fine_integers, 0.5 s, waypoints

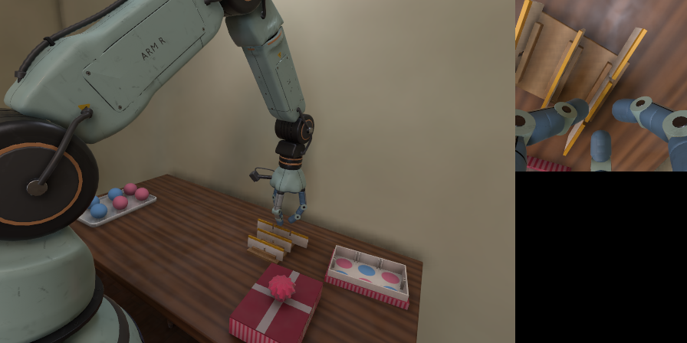R 493 -66 72, 0 0 -100, 100 2 0, 23, tips 0 -20 147, 17 10 146, -17 10 146. Base. Camera -124 -356 435, 80 50 -33, 55 -83 7
49258,-6637,7233,-21973,-22449,-40,2350,0,-2039,14671,1681,973,14642,-1686,967,14642,0,0,0

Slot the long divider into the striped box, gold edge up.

49078,-6624,4288,-21963,-22456,-38,2416,0,-2029,14673,1728,1032,14716,-1733,1026,14716,-43,-5,0
